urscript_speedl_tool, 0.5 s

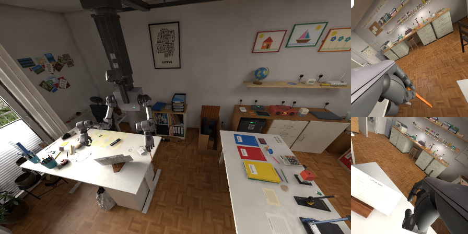R -948 890 856, 11 99 7, 14 5 -99, 8, tips 16 30 109, 22 63 110, 5 43 74, -11 40 66, -27 37 59. L -275 802 678, 2 100 -7, -22 7 97, 0, tips 15 -38 124, 21 -52 126, 5 -52 125, -12 -41 59, -28 -39 53. Base. Camera 1220, -3 57 82, 100 6 0

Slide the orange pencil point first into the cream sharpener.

speedl(in_tool([0.000, 0.000, 0.000, 0.00, 0.00, 0.00]), a=5) # right
rq_move(233) # right
set_thumb([0.000, 0.000, 0.000]) # right
set_index([0.000, 0.000, 0.000]) # right
set_middle([0.000, 0.000, 0.000]) # right
set_ring([0.000, 0.000, 0.000]) # right
set_little([0.000, 0.000, 0.000]) # right
speedl(in_tool([0.000, -0.001, 0.000, 0.00, 0.00, 0.00]), a=5) # left
rq_move(255) # left
set_thumb([0.000, 0.000, 0.000]) # left
set_index([0.000, 0.000, 0.000]) # left
set_middle([0.000, 0.000, 0.000]) # left
set_ring([0.000, 0.000, 0.000]) # left
set_little([0.000, 0.000, 0.000]) # left
set_base([-0.066, 0.309, 0.172])
